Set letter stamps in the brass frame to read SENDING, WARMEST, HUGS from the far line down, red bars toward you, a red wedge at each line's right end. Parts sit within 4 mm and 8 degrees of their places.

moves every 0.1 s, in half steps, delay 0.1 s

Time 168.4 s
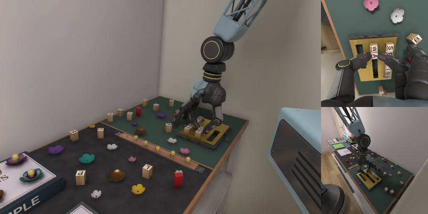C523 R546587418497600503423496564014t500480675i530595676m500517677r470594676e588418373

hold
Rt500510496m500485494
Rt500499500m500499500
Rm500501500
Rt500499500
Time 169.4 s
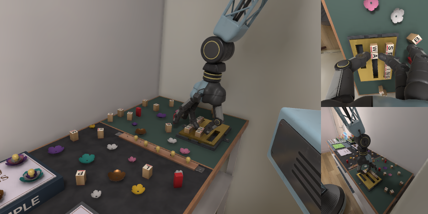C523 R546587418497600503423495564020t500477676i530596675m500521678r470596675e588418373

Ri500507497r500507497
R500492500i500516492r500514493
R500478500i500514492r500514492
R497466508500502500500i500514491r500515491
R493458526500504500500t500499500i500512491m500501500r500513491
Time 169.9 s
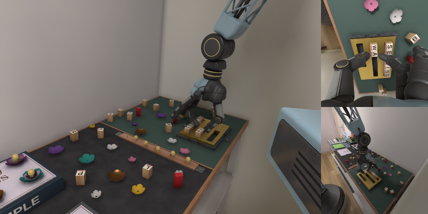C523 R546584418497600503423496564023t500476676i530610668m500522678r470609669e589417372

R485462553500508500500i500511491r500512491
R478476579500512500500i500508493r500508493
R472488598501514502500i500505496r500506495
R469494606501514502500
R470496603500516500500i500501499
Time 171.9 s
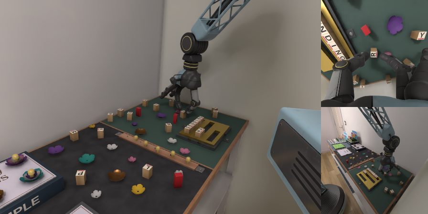C523 R534587462497600504439495579028t500473676i530625657m500525678r470625657e583440387

hold
hold
R502498499
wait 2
Rt500503500m500497500
Rt500505500m500496500
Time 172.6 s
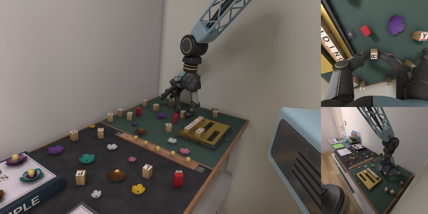C523 R534589462497600505439494579029t500473676i530625657m500525678r470625657e582441387

hold
Rt500504500m500496500
Rt500504500m500496500
Rt500504500m500496500
Rt500500501m500500501
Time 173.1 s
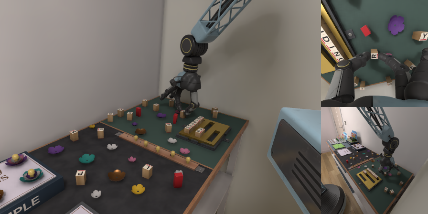C523 R534589462497600505439494579018t500479676i530625657m500520678r470625657e582441387

Rt500509496i500497503m500485494r500497503
Rt500519491i500493506m500470485r500493506
Rt500523489i500493506m500466482r500493506
Rt500520491i500492506m500469485r500492506
Rt500521491i500492506m500468485r500492506
Ri500492506m500468484r500492506
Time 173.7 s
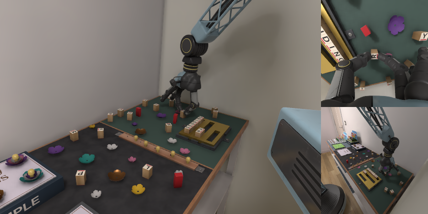C523 R534589462497600505439494579014t500481675i530618663m500517677r470618663e582441387

Ri500492505r500492505
Ri500492505r500492505
R500492500i500492505m500469485r500493505
R500476500i500492505r500492505
R502458495500510500500t500520491i500492505r500495503
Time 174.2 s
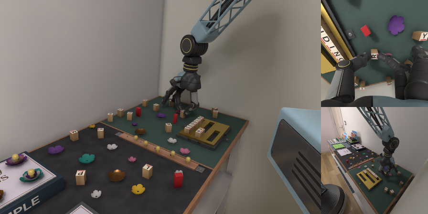C523 R534588462497600504439495579013t500481675i530606671m500517677r470606671e583441387

R506444486499526498500i500494503r500501499
R509446478497548499500r500501499e489452470
R512464467496568500500r500499500e480456470
R515480463495578498500i500498501e471462470
R516486460495580498500i500497501r500497502
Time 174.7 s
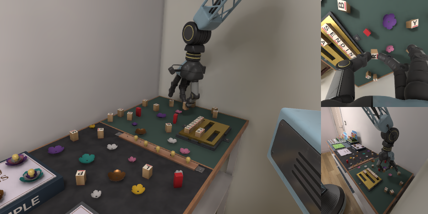C523 R536577457498600504469496595013t500481675i530597675m500517677r470602673e580430380

R516488460496580500500r500496502
R516488462496580500500
R516488462496580500500r500499500
R516492460496582500500r500499500
R518492461496582502500
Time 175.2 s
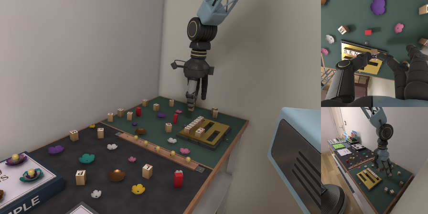C523 R540573447500600500543500590013t500481675i530594676m500517677r470597676e572421372

R518492461496580502500r500497501
R517494460495580503500
R517496460497580504500
R518498461499580503500
R519500459499580503500
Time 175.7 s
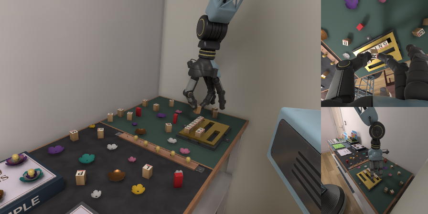C523 R544572437497600498591504542013t500481675i530594676m500517677r470595676e567414365

R517502460498580505500
R518504461500578504500e493480477
R517508464501572502500
R512516467501564502500
R508524476501546502500
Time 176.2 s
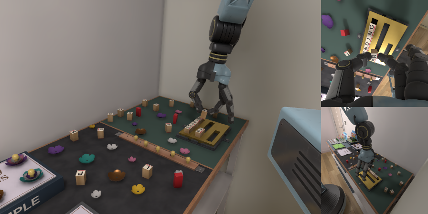C523 R549572425493600503593508464013t500481675i530594676m500517677r470595676e563409358

R505530488500522500500
R504524495
R502512499500500500500
hold
hold
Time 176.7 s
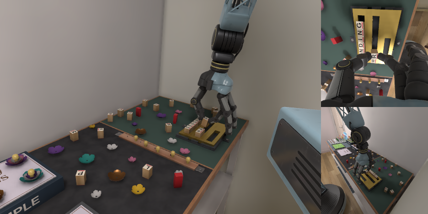C523 R550578422493600505583509444013t500481675i530594676m500517677r470595676e561410359

R498500501
hold
R498500501
hold
hold
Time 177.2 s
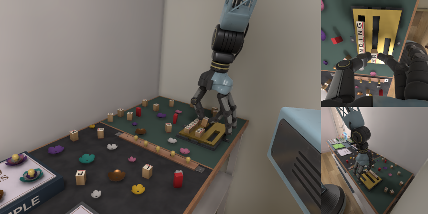C523 R550578422493600505583509444013t500481675i530594676m500517677r470595676e561411359

hold
R500518500498502501500
R498534501
R498532501
R499518498
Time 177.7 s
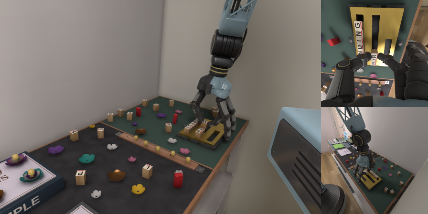C523 R550583422493600504582508444013t500481675i530594676m500517677r470595676e561413361

R503510496
R505508497499500498500
R499506503493500490500e462516497
R493504504487500480500
R490504503487502480500
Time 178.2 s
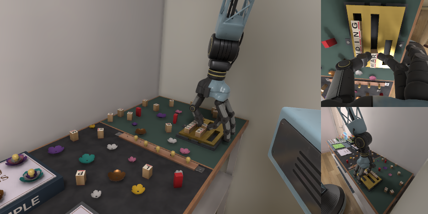C523 R550585422497600501582503444013t500481675i530594676m500517677r470595676e558416363

R491502500493502486500
R497502499497500495500
R498504496
hold
hold
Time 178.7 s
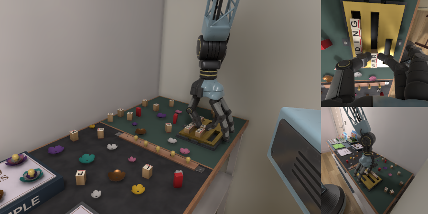C523 R549586422505600496582493443013t500481675i530594676m500517677r470595676e546421361

hold
hold
hold
R501498497
hold
hold
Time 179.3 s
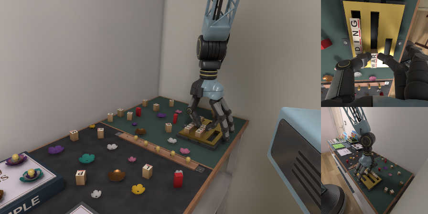C523 R549586422505600496582493443013t500481675i530594676m500517677r470595676e546421361

hold
Rt500510497m500484494
Rt500499500m500499500
Rm500501500
hold
Rt500500499m500500499
Rt500499499m500500499
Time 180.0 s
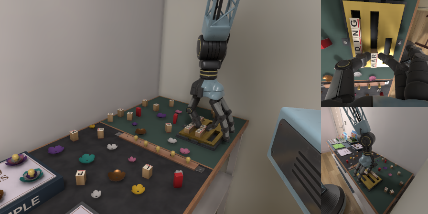C523 R549586422505600496582493443018t500479675i530594676m500520678r470595676e546421361

Rt500498500m500502500
Rt500498500m500502500
R500490500t500498500
R500474500t500499500i500506497r500505497
R492460497500486500500t500499500i500515492m500501500r500515492
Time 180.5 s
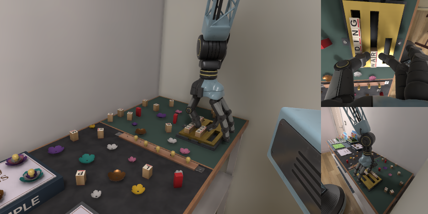C523 R549586422505600496582493443021t500477675i530594676m500521677r470595676e546420360

R476454492498464501500t500499501i500520489r500520489
R458462488496440502500t500498501i500519488m500502501r500519488e516474483
R444480488496424502500i500515489r500515489e512486494
R442496487496416500500i500511491r500510492e504498500
R439502487496414500500r500507494
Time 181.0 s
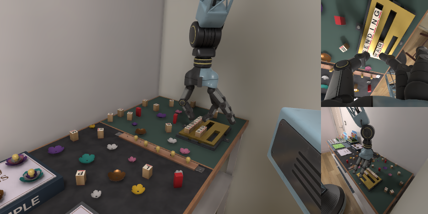C523 R540576420506600496598494480025t500475676i530617663m500523678r470617663e549414355

R439502487494414501500
R441502486496414500500r500502498
R442500487496416497500i500501499
R440496488496416497500
R440492488496414497500
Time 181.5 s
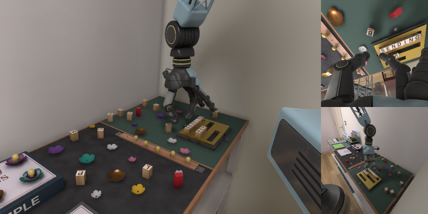C523 R524577417510599498581493558026t500475676i530624658m500523678r470624657e547415356

R442492487496414497500
R441490486498414496500
R441490486500416496500
R442490487500416496500
R443490486500414496500
